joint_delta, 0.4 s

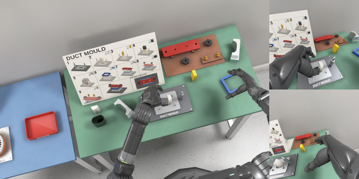R joints -13 28 35 134 48 -74 55, 380 -363 180, 47 57 -67, 77 -64 0, 96, tips 15 -12 123, 21 106 124, 4 106 125, -13 107 122, -28 104 102. L joints 45 8 -47 92 36 -68 51, 500 -100 126, -13 -50 -85, -97 23 0, 28, tips 15 -17 124, 15 -77 126, 6 -43 74, -10 -40 66, -22 -40 59. Torso joints 365. Base. Camera 45 136 1641, 34 -9 -94, -49 -87 -10

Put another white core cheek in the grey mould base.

R500500499500499500500500t500500500 L516501516551341334694506t500504500i500495500m500500500r500500500l500501501
